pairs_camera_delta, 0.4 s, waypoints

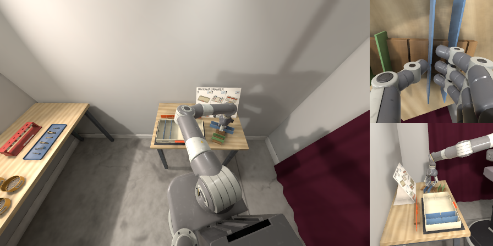R 341 37 1133, 5 51 86, 41 -79 45, 11, tips 0 -18 175, 30 16 178, 0 16 178, -30 16 178. Base. Camera 980, 0 -61 -79

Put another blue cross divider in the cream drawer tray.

position x=+0 y=+6 z=+8 rotation rx=+0.1 ry=+0.1 rz=+0.0 grip=+1 thumb thumb_x=+0 thumb_y=+0 thumb_z=+0 index index_x=+0 index_y=+0 index_z=+0 middle middle_x=+0 middle_y=-1 middle_z=+0 ring ring_x=+0 ring_y=+0 ring_z=+0 | base forward=+0 left=+0 turn_left=+0.0
